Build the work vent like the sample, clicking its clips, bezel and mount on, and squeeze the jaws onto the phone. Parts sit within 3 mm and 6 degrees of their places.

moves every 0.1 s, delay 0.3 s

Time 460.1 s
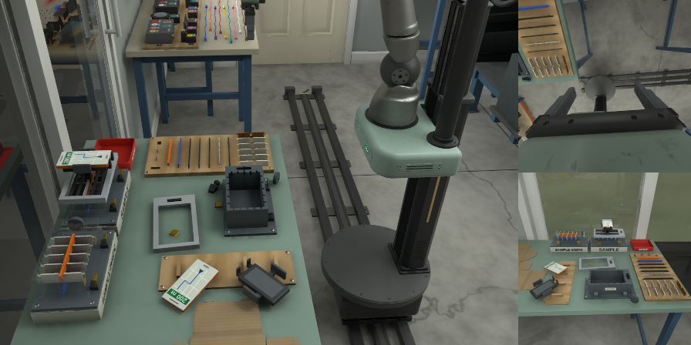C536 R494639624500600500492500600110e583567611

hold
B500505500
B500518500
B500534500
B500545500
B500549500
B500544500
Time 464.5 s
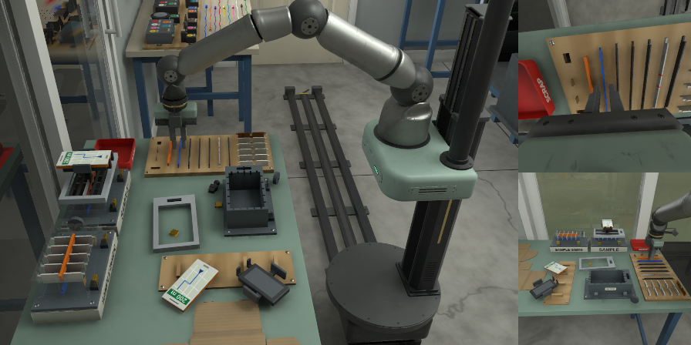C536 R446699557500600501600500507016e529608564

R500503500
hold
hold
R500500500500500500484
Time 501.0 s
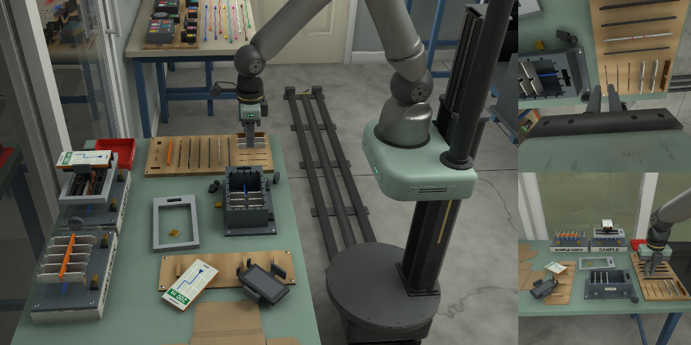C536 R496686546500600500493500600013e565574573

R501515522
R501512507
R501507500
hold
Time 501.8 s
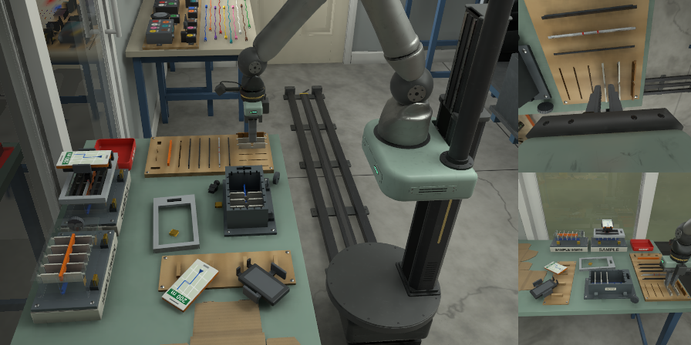C536 R497695564500600500493500600013e563575577

R499512501
R500514500500499500500
R500514500
R500511500
R500507500
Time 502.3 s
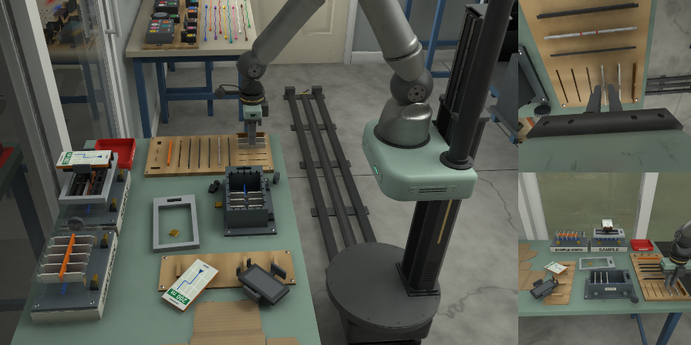C536 R497699565500600500492500600013e560577577

R500503500
hold
hold
R500500500500500500487
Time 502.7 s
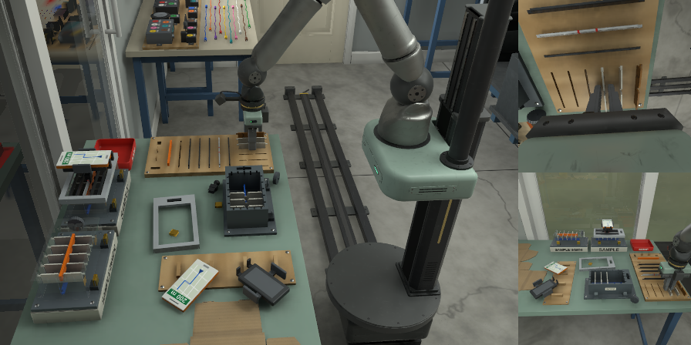C536 R497703565500600500492500600013e558578577

hold
hold
hold
R500500500
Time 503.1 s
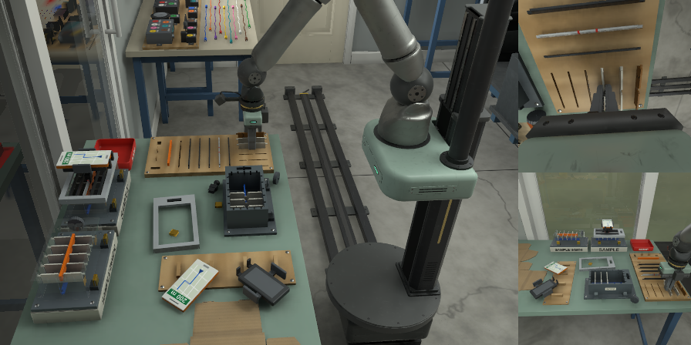C536 R497703564500600500492500600002e558578577

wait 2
R500494500
R500487498
R499479486
R498474472
R498474461
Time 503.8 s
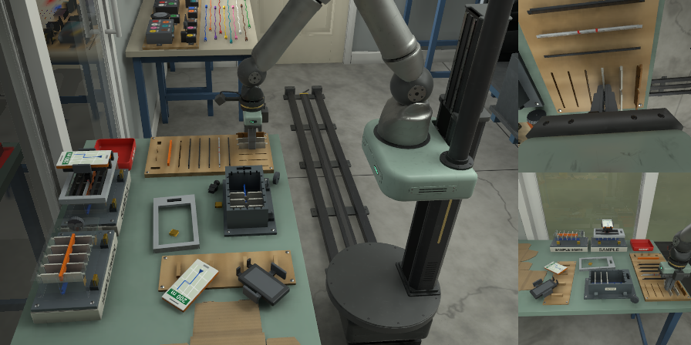C536 R497701564500600500492500600002e559577577

R497476454
R497480451
R497484450
R497489449
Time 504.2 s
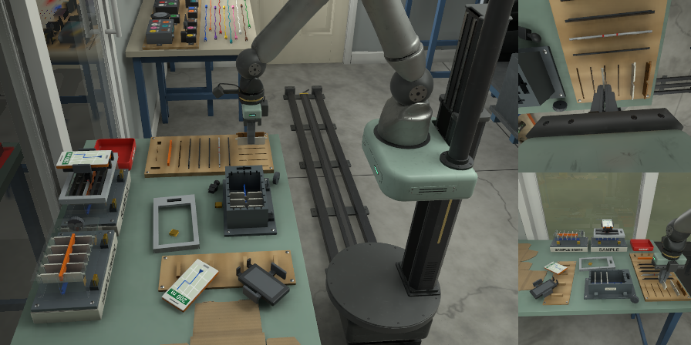C536 R496690551500600500492500600002e564575572

R497493448
R497497448
R497501449
R497505457
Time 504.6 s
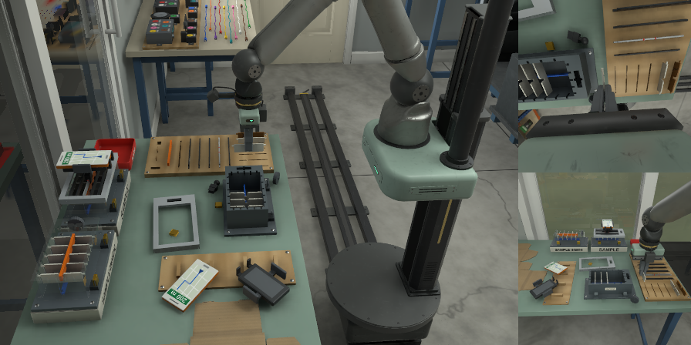C536 R495684529500600500492500600002e562577564

R497508467
R499509482
R500509495
R500505501e496502503
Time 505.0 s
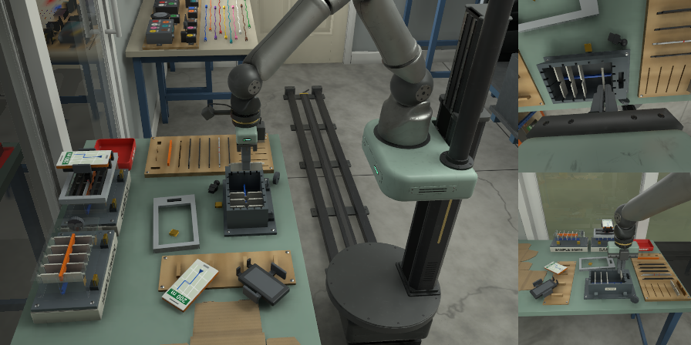C536 R493685508500600500492500600002e557583554

R500502501500501500500
R500500500
hold
hold
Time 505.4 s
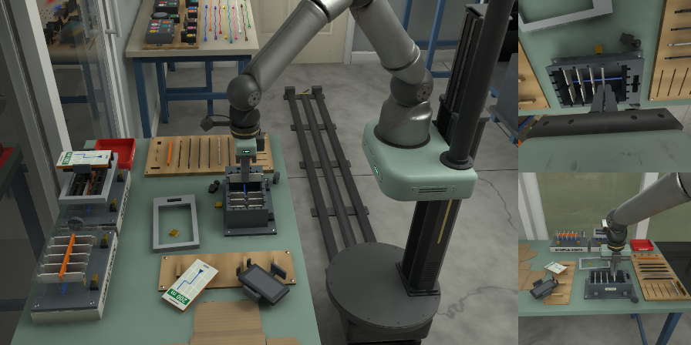C536 R493688506500600500492500600002e555584554

hold
R500504500
R500508500
R500510500500499497500
R501510500500499494500
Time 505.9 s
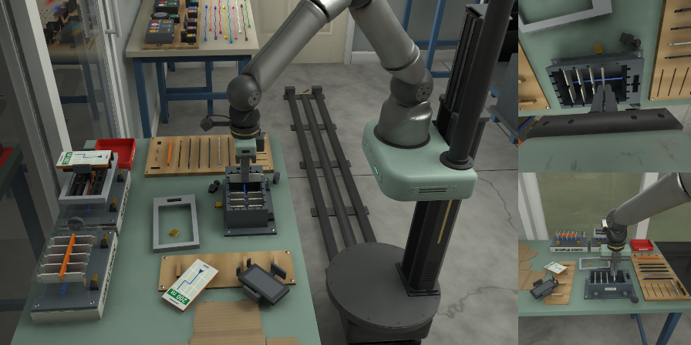C536 R493688505500600500493500600002e555584554

R500507500
R500503500500500498500
R501502500
R500502501
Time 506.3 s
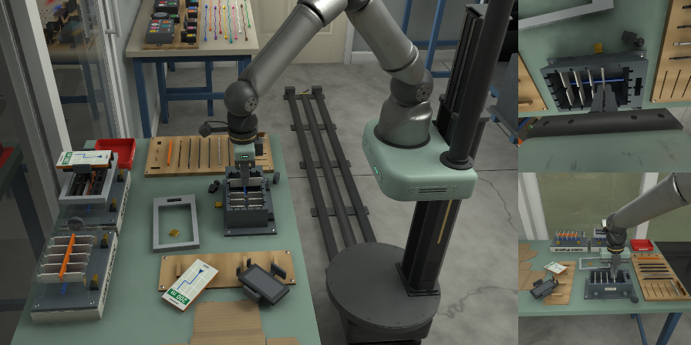C536 R493692505505600500492500600002e552587553

R499501501
R498502500500500501500
R498502499500500503500
R499502500500500504500
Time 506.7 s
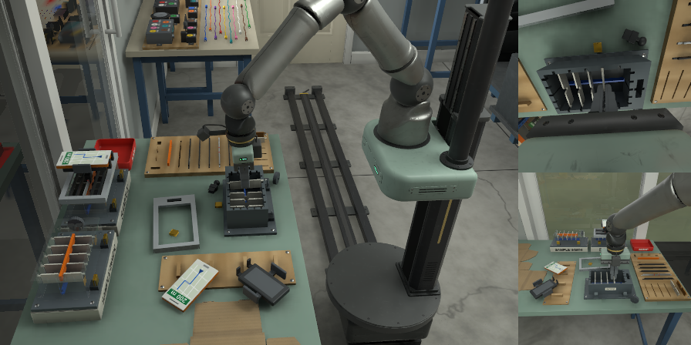C536 R494693506506600500492500600002e551588553

R500502500499500504500
R500503500
R500502500500500501500
R500501500
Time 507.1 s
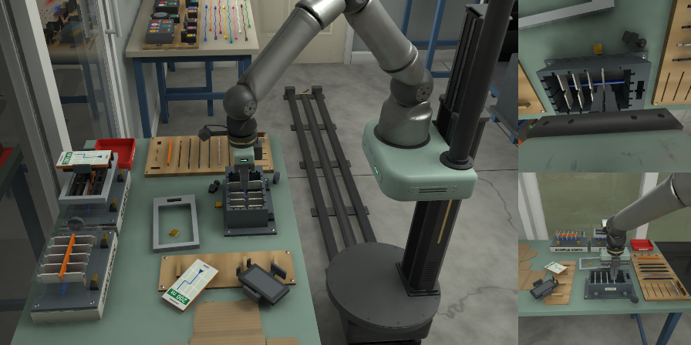C536 R493694505502600500492500600002e553587553

hold
hold
R500502500
R500505500
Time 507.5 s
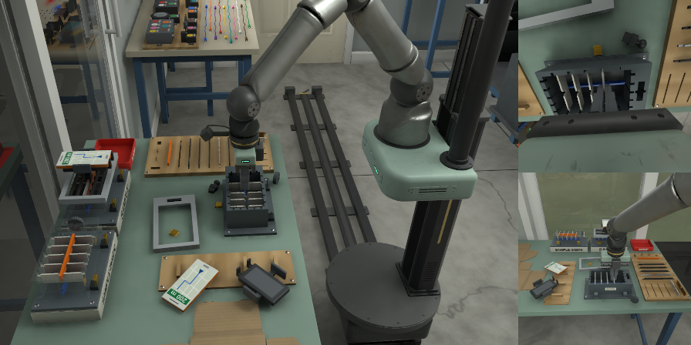C536 R493694506500600500492500600002e553587553

R500506500
R500505500500500500510
R500503500500500500508
hold
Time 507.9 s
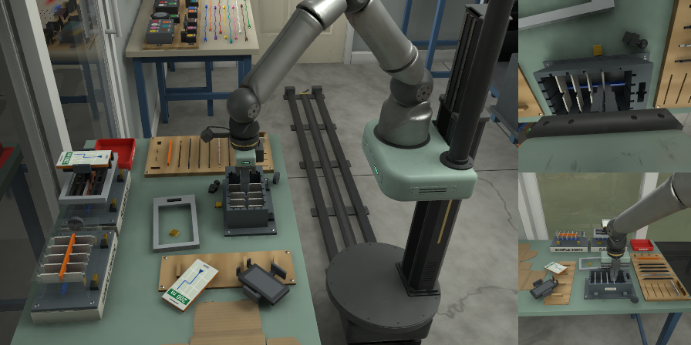C536 R493696506500600500492500600002e552587553

hold
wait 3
R500497500
R500494500
R500488500
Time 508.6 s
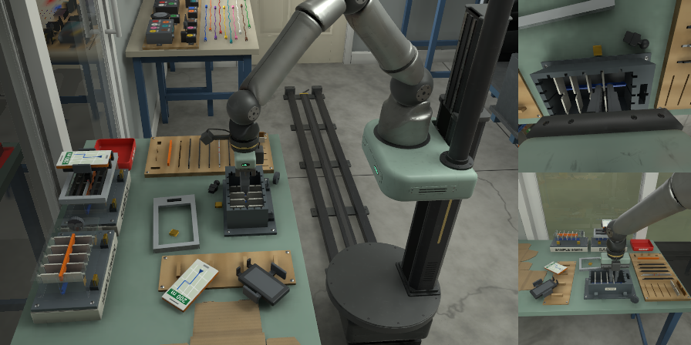C536 R493697506500600500492500600010e552587552

R500483501
R501478505
R501476512500500500503
R501482528500500500503
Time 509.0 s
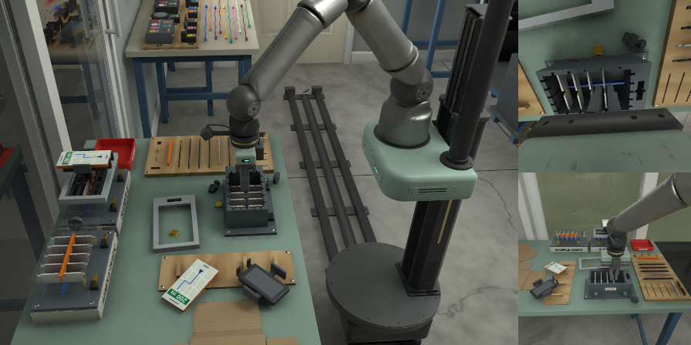C536 R493692506500600500492500600010e554586553

R502489543
R503494550
R503495550
R502498550
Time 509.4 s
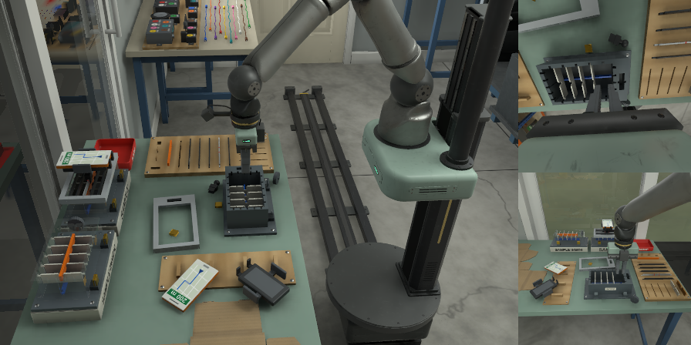C536 R494684517500600499492500600013e559580561

R502502551
R503506550501501500500
R503509549
R502512549
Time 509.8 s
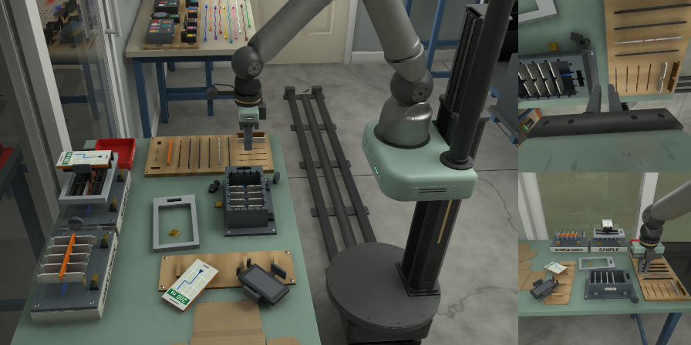C536 R495683540500600499492501600013e565575570

R502514548
R502516544
R502516538
R501515522
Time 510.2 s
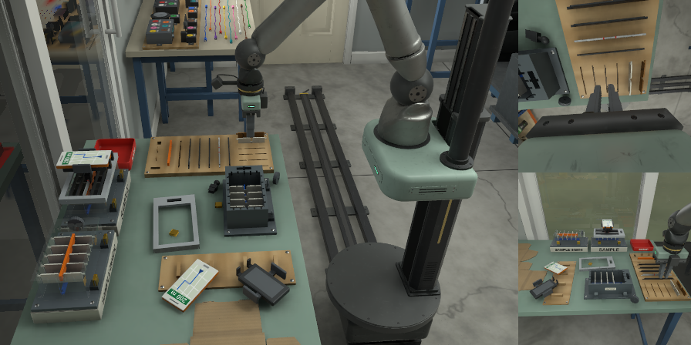C536 R496688561500600500492500600013e566574577

R501512508
R501507501
R500503500
hold
